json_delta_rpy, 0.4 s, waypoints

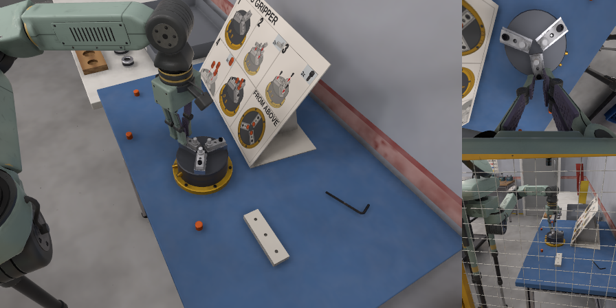R 574 150 103, 0 0 -100, -93 -37 0, 15. Camera 419 -334 601, 33 57 -75, 88 -47 4

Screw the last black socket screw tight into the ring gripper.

{"arm": {"position": {"x": -4.2, "y": -3.4, "z": 0.5}, "rotation": {"roll": -0.1, "pitch": -0.1, "yaw": 40.2}}}
